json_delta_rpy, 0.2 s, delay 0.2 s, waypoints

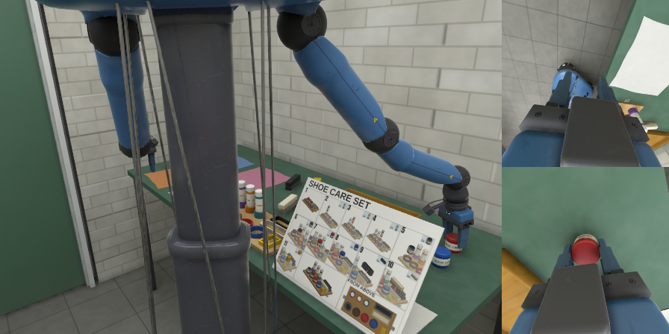R 232 -741 39, 5 -17 -99, -96 -27 0, 49. L 564 346 182, 0 0 -100, 62 -78 0, 51. Base. Camera -823 -110 680, 94 2 -33, 1 -100 -3

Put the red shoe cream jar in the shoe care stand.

{"right": {"position": {"x": 0.0, "y": 0.0, "z": 6.0}, "rotation": {"roll": 0.1, "pitch": -0.1, "yaw": 0.6}, "grip": 0.42}, "left": {"position": {"x": -0.7, "y": -0.1, "z": 0.4}}, "base": {"forward": -0.2, "left": -0.5, "turn_left": 0.1}}
